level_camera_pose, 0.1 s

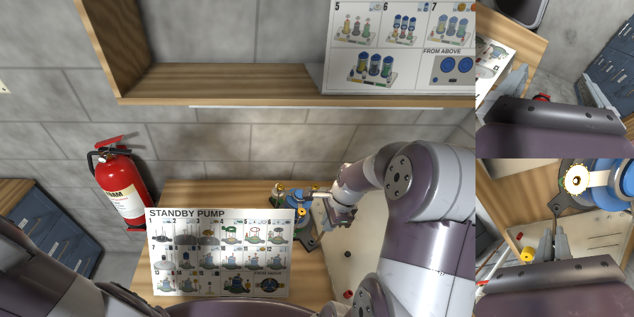R 278 599 325, 1 100 1, 3 -1 100, 9. L -383 592 118, 1 100 0, -96 1 -28, 94. Base. Camera 770, 0 69 72, 100 0 0
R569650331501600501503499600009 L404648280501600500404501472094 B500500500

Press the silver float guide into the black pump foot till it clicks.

R567650333500600501503499600000
